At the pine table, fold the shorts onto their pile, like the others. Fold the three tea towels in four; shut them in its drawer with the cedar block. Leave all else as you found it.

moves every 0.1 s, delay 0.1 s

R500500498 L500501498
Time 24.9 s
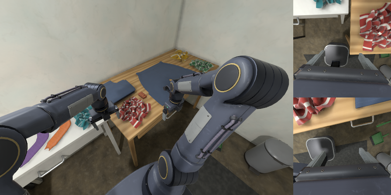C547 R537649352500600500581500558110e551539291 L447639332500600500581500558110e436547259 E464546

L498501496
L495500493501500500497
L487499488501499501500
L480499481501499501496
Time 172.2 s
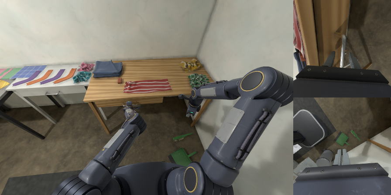C550 R570673356500600500541500591004e579557304 L459725419493565576506576436044e484636319 E494549

L500501499501500500460
L500501499501500500460
L500500499500500500460
hold
L499500499500500500468
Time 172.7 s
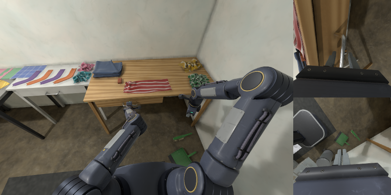C550 R570673356500600500541500591004e579557304 L459725418493564576505577436032e484636318 E494549

L499501499
hold
L499501499500500500500
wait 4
L499501498
L499501496
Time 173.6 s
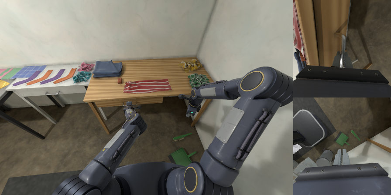C550 R570673356500600500541500591004e579557304 L459725418493564576506577436012e484636318 E494549

L500501491
L500501487
L501501483
L501501480
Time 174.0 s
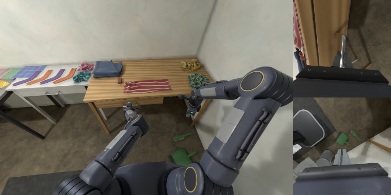C550 R570673356500600500541500591004e579557304 L459725414493564576506577436012e489636316 E494549

L501501477e515494492
L501501475e513491494
L501501474e513489493
L501501475e511490494
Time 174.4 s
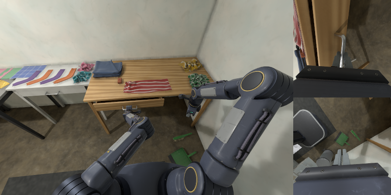C550 R570673356500600500541500591004e579557304 L460725405493564577506577436012e495634312 E494549

L501501475e510489495
L501501475e510489494
L501501474e509489495
L501501474e507489496
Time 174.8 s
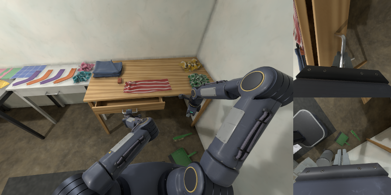C550 R570673356500600500541500591004e579557304 L461725395493564577506577436012e500630309 E494549

L501501475e506488497
L502501475e505487498
L502501475e503488499
L502501475e503487499
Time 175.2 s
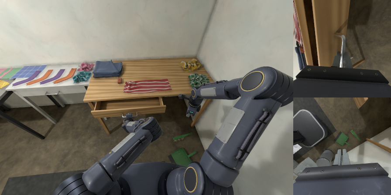C550 R570673356500600500541500591004e579556304 L462724386493564577506577436012e502627308 E494549

L502501475e501489500
L502501475e501489500
L502501475e501489500
L502501475e502492499
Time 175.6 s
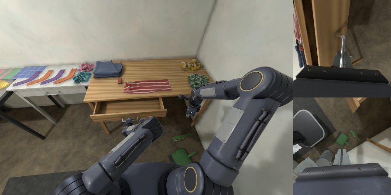C550 R570674356500600500541500591004e579557304 L463725375493564577506577436012e503623307 E494549

L502501476
L501501478e503496497
L501501482e499494501
L501501485e498494502
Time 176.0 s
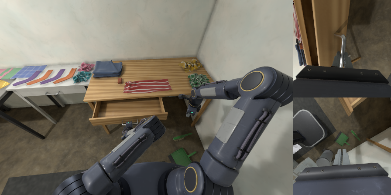C550 R570674356500600500541500591004e579557304 L464725367493564577506577436012e504621306 E494549

L501501490e499496501
L500501493
hold
hold
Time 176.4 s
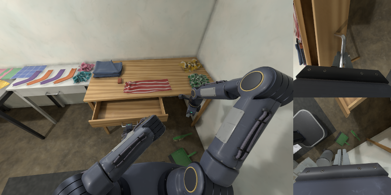C550 R570673356500600500541500591004e579557304 L464725364493564577506577436012e504620306 E494549

hold
L500501496
L500501492
L501501488
L501501486
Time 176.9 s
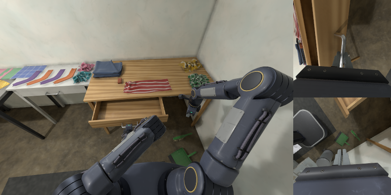C550 R570673356500600500541500591004e579557304 L464725362493564577506577436012e505620305 E494549

L501501485
L501501485
L501501487
L501501490
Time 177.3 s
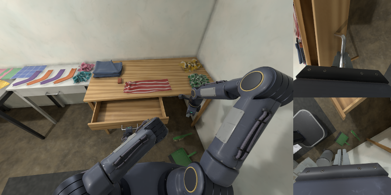C550 R570673356500600500541500591004e579557304 L464725356493564577506577436012e507620303 E494549

hold
hold
hold
L500501497
L500501494
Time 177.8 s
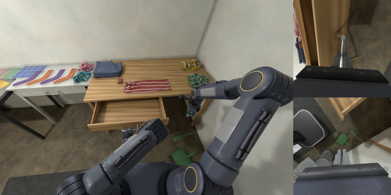C550 R570673356500600500541500591004e579557304 L465725355493564577506577436012e508621303 E494549

L501501490
L501501487
L501501486
L501501487
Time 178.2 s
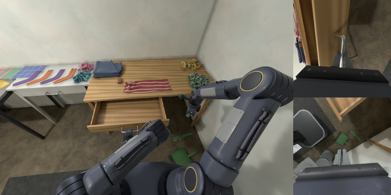C550 R570673356500600500541500591004e579557304 L465725351493564576506577436012e509621301 E494549

L501501490
L501501492
hold
L500501497
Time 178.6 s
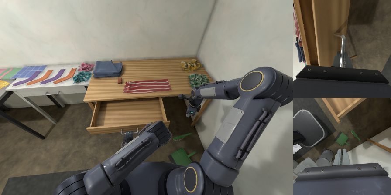C550 R570673356500600500541500591004e579557304 L465725348493564576506577436012e510621300 E494549

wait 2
L500501496e498498502
L501501494e497495504
L501501490e497495504
L501501488e496495505
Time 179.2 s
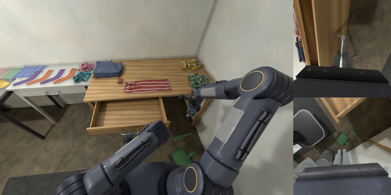C550 R570673356500600500541500591004e579557304 L465724347493564576506577436012e509620301 E494549

L501501487
L501501487
L501501489
L501501492
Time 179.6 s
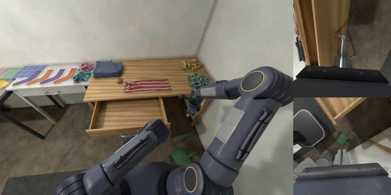C550 R570673356500600500541500591004e579556304 L466724342493564577506577436012e510620300 E494549

L501501495
hold
hold
L500501498
L500501500499500500514
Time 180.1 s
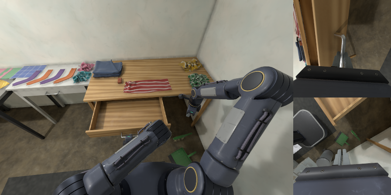C550 R570673356500600500541500591004e579556303 L466724341493564577506577436012e510620300 E494549

L500501501499500500510
hold
hold
hold
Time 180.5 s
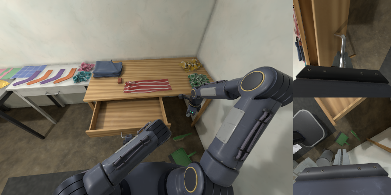C550 R570673356500600500541500591004e579557304 L466724342493564576506576436018e510620301 E494549

hold
L499501500501500500518
hold
hold
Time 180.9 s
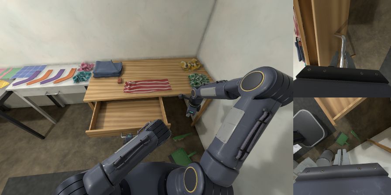C550 R570673356500600500541500591004e578557304 L466724342493564576506577436022e510620301 E494549

hold
hold
hold
hold
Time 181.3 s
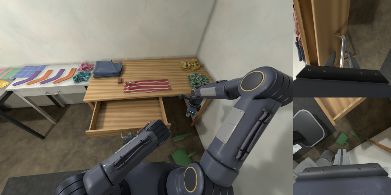C550 R570673356500600500541500591004e578557304 L466724342493564577506577436040e510620301 E494549

hold
hold
L499500499500500500503
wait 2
L500501499
hold
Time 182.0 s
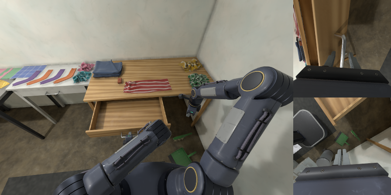C550 R570673356500600500541500591004e578557304 L466724342493564576506577436043e510620301 E494549

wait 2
R499500499500500500504 L499500498
R499500499500500500507 L499499496
L500497492
R499501499500500500508 L501495489
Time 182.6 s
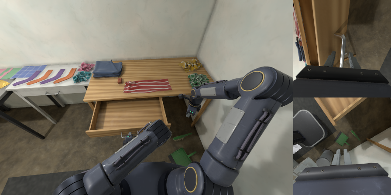C550 R570673356500600500541500591011e578557304 L466724341493564576506577436043e510620300 E494549

L501493487
R499500499500500500506 L500490488
L500484491498500500500
R499500499501500500504 L500478494496500499500
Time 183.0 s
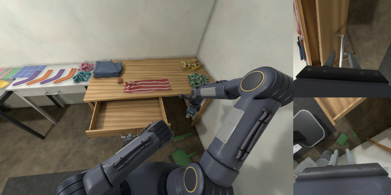C550 R570673356499600500541500591024e579557304 L466719336493565576506576435043e512615298 E494549

L500473497495500499500
R500500499500500500503 L499470498494500499500
R500500499 L499469498494500500500
R499500499500501500504 L499468498493501500503
